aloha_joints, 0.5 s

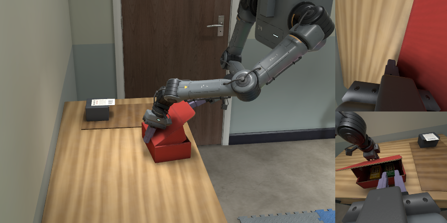R joints 8 21 -81 112 84 -34 -1, 402 -65 167, 92 -2 -39, -2 -100 0, 21. L joints 49 6 -62 55 -44 -53 6, 630 25 70, 42 0 -91, -91 2 -42, 0. Torso joints 554. Base. Camera 1010 1579 948, -26 -87 -42, -96 29 1
[0.861, 0.108, -1.087, 0.952, -0.760, -0.919, 0.099, 0.00, 0.136, 0.371, -1.419, 1.960, 1.457, -0.597, -0.018, 0.22, 0.554, 0.000, 0.000, 0.000]

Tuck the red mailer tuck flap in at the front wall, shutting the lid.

[0.857, 0.113, -1.095, 0.962, -0.750, -0.922, 0.102, 0.00, -0.041, -0.027, -1.091, 2.006, 1.438, -0.697, -0.548, 0.00, 0.554, 0.000, 0.000, 0.000]
